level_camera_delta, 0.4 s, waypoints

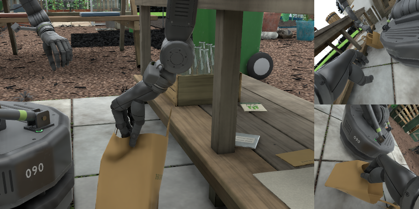R -63 295 731, 0 100 0, -94 0 33, 0, tips 21 39 125, 17 51 125, 5 40 122, -12 47 122, -28 49 109. L -363 220 1256, 21 94 -26, -59 34 74, 44, tips 15 -17 124, 21 -76 125, 4 -76 125, -12 -77 122, -28 -78 109. Camera 550, 0 28 96, 100 1 0

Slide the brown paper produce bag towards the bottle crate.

R489536432500499500500t497524490i502486495m500501501r500501500l500501500 L500500500500500500501t500501500i500500500m500500500r500500500
